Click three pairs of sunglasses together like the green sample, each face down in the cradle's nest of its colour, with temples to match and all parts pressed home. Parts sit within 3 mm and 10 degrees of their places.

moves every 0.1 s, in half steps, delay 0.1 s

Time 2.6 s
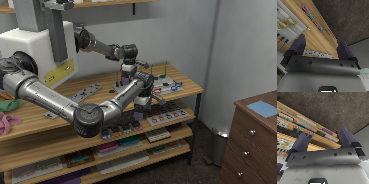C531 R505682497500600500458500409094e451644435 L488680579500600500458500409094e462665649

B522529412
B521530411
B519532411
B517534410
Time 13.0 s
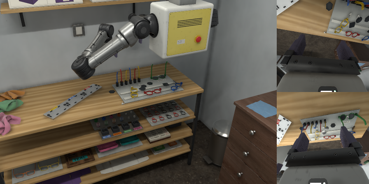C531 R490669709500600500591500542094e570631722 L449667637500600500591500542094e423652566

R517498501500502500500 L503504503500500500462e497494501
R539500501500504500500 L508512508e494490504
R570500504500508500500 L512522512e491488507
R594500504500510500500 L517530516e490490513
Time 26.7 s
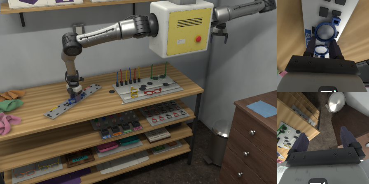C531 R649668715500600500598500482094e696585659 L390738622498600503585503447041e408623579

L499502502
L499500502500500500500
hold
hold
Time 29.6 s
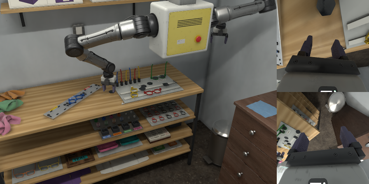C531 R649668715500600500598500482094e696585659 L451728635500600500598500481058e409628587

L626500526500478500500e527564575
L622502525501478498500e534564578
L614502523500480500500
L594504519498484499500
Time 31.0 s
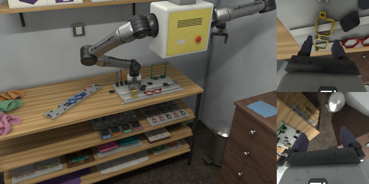C531 R649668715500600500598500482094e696585659 L491730643500600500600500505058e422653612

L497532501500502500500
L498536499
L500530500
L498518499
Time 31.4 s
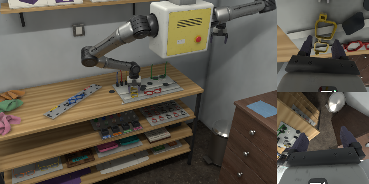C531 R649668715500600500598500482094e696585659 L491735644500600500600500504058e424655611

L500508500
hold
hold
L500498500500500500495
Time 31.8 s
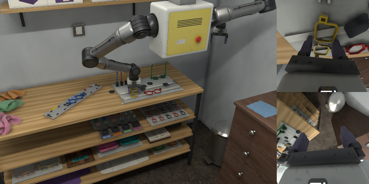C531 R649668715500600500598500482094e696585659 L491738643500600500600500504058e424656611

hold
hold
L500500500500500500495
L500500500500500500495
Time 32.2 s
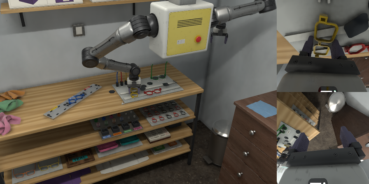C531 R649668715500600500598500482094e696585659 L491738643500600500600500504050e424656611

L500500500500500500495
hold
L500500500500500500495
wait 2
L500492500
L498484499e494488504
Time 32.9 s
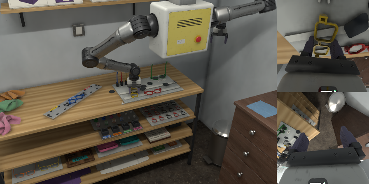C531 R649668715500600500598500482094e696585659 L491738643500600500600500504049e424656611

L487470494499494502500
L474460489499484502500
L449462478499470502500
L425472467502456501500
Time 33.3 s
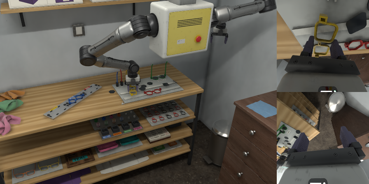C531 R649668715500600500598500482094e696585659 L487731642500600500599500512050e422652609

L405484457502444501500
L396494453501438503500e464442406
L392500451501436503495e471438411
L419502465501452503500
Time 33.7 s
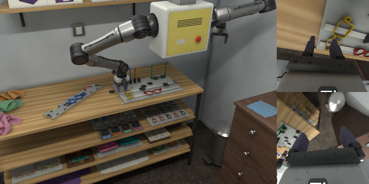C531 R649668715500600500598500482094e696585659 L467728633498600500586501551044e414642591

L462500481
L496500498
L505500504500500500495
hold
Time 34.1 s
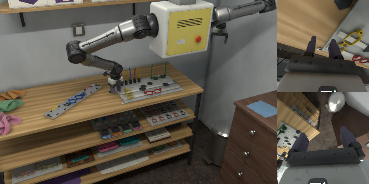C531 R649668715500600500598500482094e696585659 L460728630498600500577502564036e411636583

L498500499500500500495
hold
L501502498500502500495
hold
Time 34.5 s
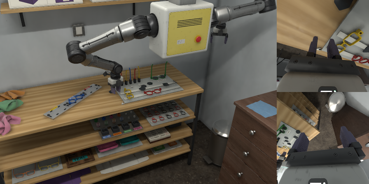C531 R649668715500600500598500482094e696585659 L459728630498600500577502564027e412636583

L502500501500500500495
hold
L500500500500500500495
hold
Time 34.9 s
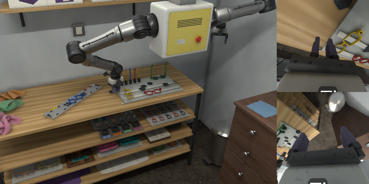C531 R649668715500600500598500482094e696585659 L460728630497600500577502564017e412636583

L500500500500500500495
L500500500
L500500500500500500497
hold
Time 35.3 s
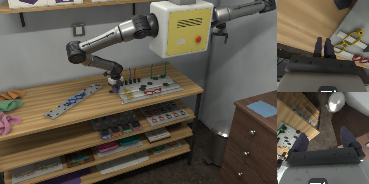C531 R649668715500600500598500482094e696585659 L460728629497600500577502563007e412636583

L500500500500500500497
L504500502500502500540
L511500505500506500540
L522500510500512500540
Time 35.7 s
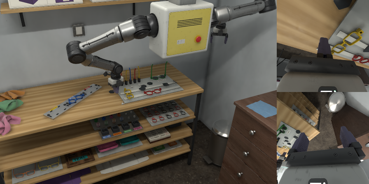C531 R649668715500600500598500482094e696585659 L460728630497600500578502563000e412636583

L538500519498520499540
L554500526499528497540
L565500530499536497540
L565502530499536497540
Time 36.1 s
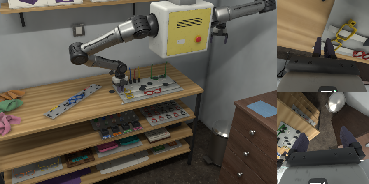C531 R649668715500600500598500482094e696585659 L469728634499600500587501549017e413641589

L558506527501532498536e518530558
L543508521501524498500
L527508514500514500500
L513508506498506499500
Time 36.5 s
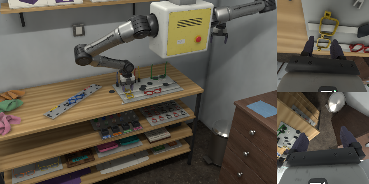C531 R649668715500600500598500482094e696585659 L480729639500600500596500530053e417647600

hold
hold
L500500500
hold
hold
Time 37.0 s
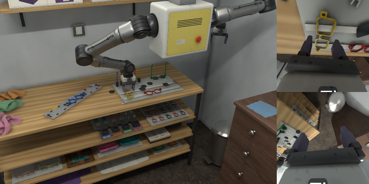C531 R649668715500600500598500482094e696585659 L481730639500600499596500528058e418648602

hold
L500516500502502501500
L500530500
L503536499
L500532500
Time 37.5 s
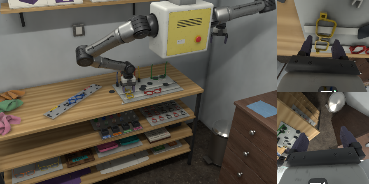C531 R649668715500600500598500482094e696585659 L481733639500600500596500527058e419650602

L499520502
hold
hold
hold
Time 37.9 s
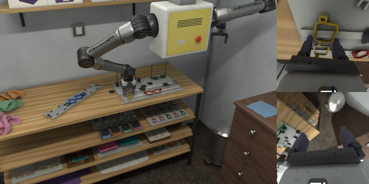C531 R649668715500600500598500482094e696585659 L481738640500600500596500527058e420652602

L501500498500500500495
hold
L500500500
hold
L500500500500500500495
L500500500
